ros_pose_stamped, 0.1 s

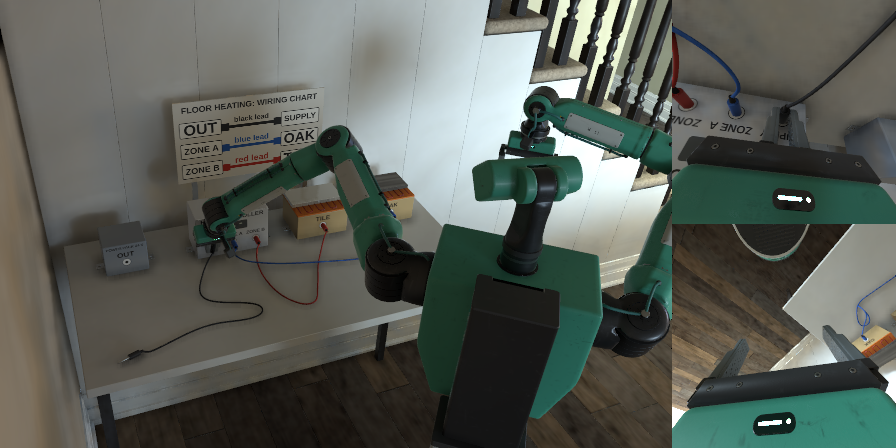R 501 4 393, 0 0 -100, 0 100 0, 110. L 373 821 49, 38 30 -88, -64 77 -1, 14. Base. Camera -1062 94 1226, 80 20 -56, 28 -96 6
right_pose: {position: {x: 0.5009, y: 0.0042, z: 0.3934}, orientation: {x: 0.000, y: -1.000, z: 0.000, w: 0.001}}
right_gripper: {position: 0.1100}
left_pose: {position: {x: 0.3725, y: 0.8206, z: 0.0487}, orientation: {x: -0.330, y: 0.910, z: 0.081, w: 0.236}}
left_gripper: {position: 0.0137}
base: {forward: 0.0000, left: 0.0000, turn_left: 0.000}

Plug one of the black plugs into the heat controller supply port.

right_pose: {position: {x: 0.5020, y: 0.0060, z: 0.3929}, orientation: {x: 0.000, y: -1.000, z: 0.001, w: 0.001}}
left_pose: {position: {x: 0.3725, y: 0.8209, z: 0.0486}, orientation: {x: -0.329, y: 0.909, z: 0.086, w: 0.243}}
left_gripper: {position: 0.0317}
base: {forward: 0.0001, left: 0.0002, turn_left: 0.000}
